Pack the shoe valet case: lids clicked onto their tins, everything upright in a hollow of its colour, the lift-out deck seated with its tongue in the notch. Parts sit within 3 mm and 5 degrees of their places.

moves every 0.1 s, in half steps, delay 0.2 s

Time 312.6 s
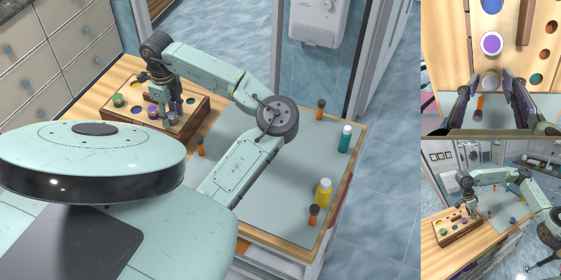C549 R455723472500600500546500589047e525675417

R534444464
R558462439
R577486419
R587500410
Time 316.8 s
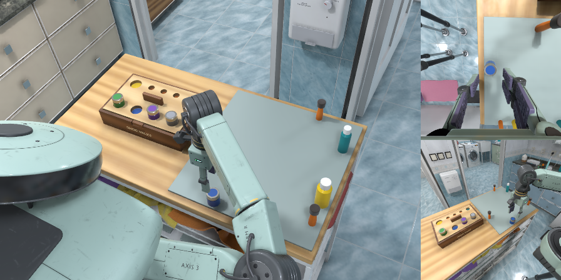C549 R485718410500600500546500589047e512679326

R500524500
R500512500
hold
hold
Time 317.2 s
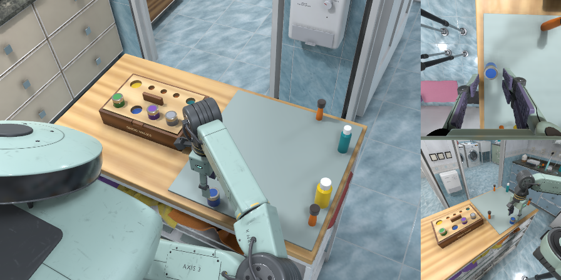C549 R484724410500600500545500589047e513681326

hold
hold
hold
R502500500
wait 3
R500520500
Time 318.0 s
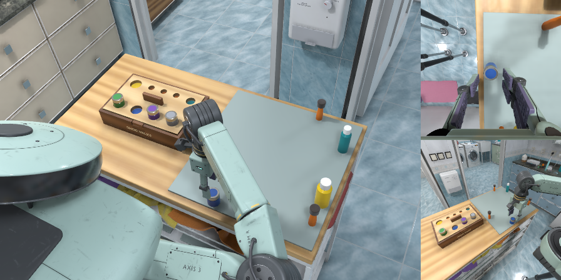C549 R485724410500600500546500589047e513681326

R500538500
R500544498
R500538500500502500500
R500528500
R500518500
